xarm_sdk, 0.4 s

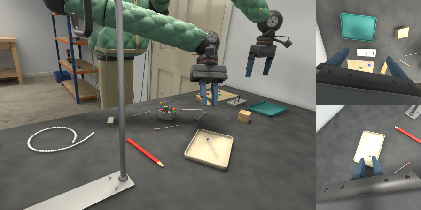R 964 -41 120, 52 -26 -81, -44 -90 0, 22. L 859 329 166, 0 0 -100, 0 -100 0, 110. Camera 1371 -465 327, -80 47 -37, 48 87 5
right.set_servo_cartesian([963.6, -41.5, 120.2, 179.7, -35.6, -26.0])
right.set_gripper_position(173)
left.set_servo_cartesian([859.4, 329.4, 166.2, -179.9, 0.1, -0.1])
left.set_gripper_position(850)

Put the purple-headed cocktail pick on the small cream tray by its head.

finish()
